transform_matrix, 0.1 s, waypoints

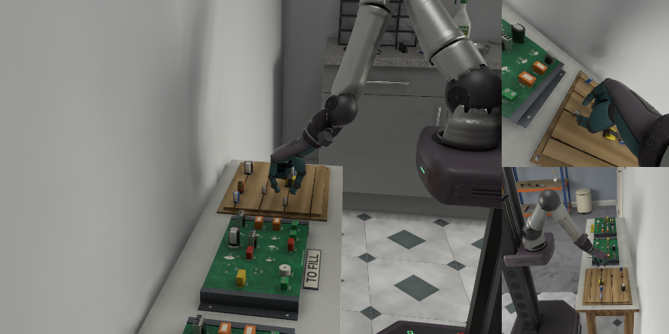R 454 -9 47, 4 0 -100, 100 0 4, 12, tips 15 28 124, 15 65 125, 7 43 74, -10 40 66, -21 39 60. Base. Camera 347 1111 586, 15 -91 -39, -99 -17 -1
matrix: 0.004 0.999 0.038 0.454 1.000 -0.004 -0.001 -0.009 -0.001 0.038 -0.999 0.047; gripper: 0.012; thumb: 0.015 0.028 0.124; index: 0.015 0.065 0.125; middle: 0.007 0.043 0.074; ring: -0.010 0.040 0.066; little: -0.021 0.039 0.060
base: 0.000 0.000 0.000

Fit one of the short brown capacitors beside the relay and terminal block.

matrix: 0.003 0.999 0.039 0.454 1.000 -0.003 -0.003 -0.009 -0.002 0.039 -0.999 0.043; gripper: 0.011; little: -0.021 0.039 0.059
